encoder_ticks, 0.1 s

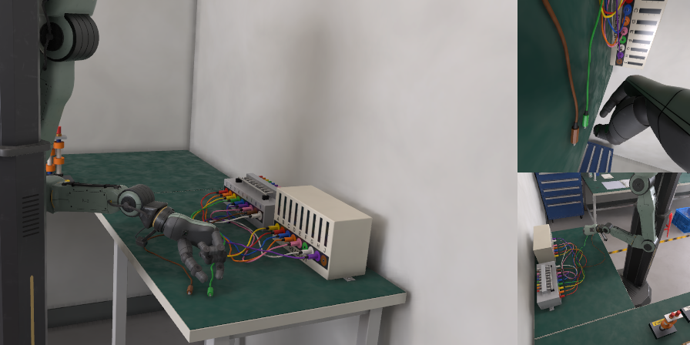R joints 75 -25 123 -1 -31 -66, 158 -420 46, -38 -76 -53, 88 -47 5, 8, tips 20 37 149, 21 75 150, 8 52 89, -13 48 79. Torso joints 640. Base. Camera -918 -1265 663, 80 54 -26, 58 -81 8
2903,1760,3447,2035,1697,1298,8,20,37,149,21,75,150,8,52,89,-13,48,79,640,0,0,2048

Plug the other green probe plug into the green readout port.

2889,1763,3430,1987,1708,1348,7,20,37,149,21,75,150,8,52,89,-13,48,79,639,0,0,2048
